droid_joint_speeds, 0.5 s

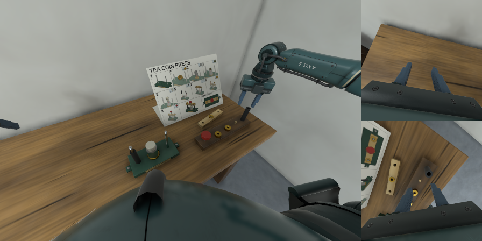R joints 98 64 -97 87 -86 90 -129, 487 -393 156, 0 1 -100, -46 -89 -1, 47. L joints 123 95 -116 114 -112 70 42, 450 497 207, 55 19 -81, 34 -94 1, 50. Torso joints 370. Base. Head -11 46. Camera 108 -15 499, 68 -13 -72, -18 -98 0

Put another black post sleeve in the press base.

[-0.02, 0.02, 0.00, -0.18, -0.01, -0.01, -0.10, 0.58, 0.00, 0.00, 0.00, 0.00, 0.00, 0.00, 0.00, 0.54, 0.001, 0.000, 0.000, 0.000, 0.00, 0.00]
